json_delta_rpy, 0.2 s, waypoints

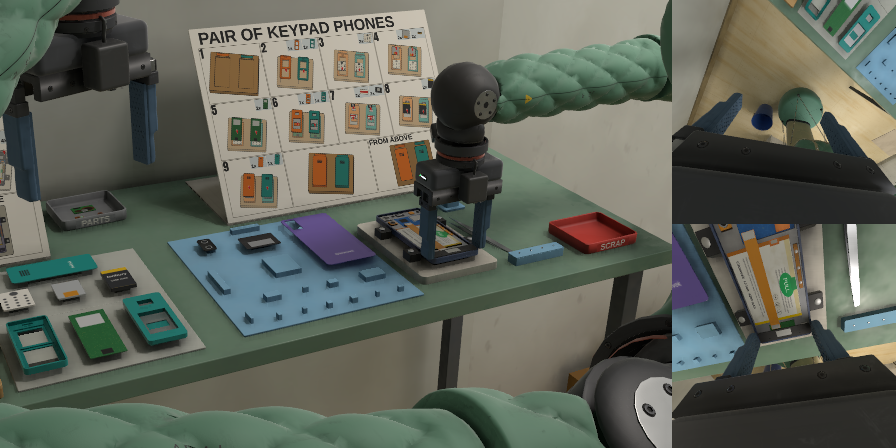R 532 -243 37, 0 0 -100, -39 -92 0, 74. L 550 328 302, 0 0 -100, 0 -100 0, 110. Camera -111 798 604, 58 -71 -41, -77 -64 3

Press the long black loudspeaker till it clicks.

{"right": {"position": {"x": 3.0, "y": -1.3, "z": 1.3}, "grip": 0.78}, "left": {"position": {"x": 0.2, "y": -0.1, "z": 0.0}}}
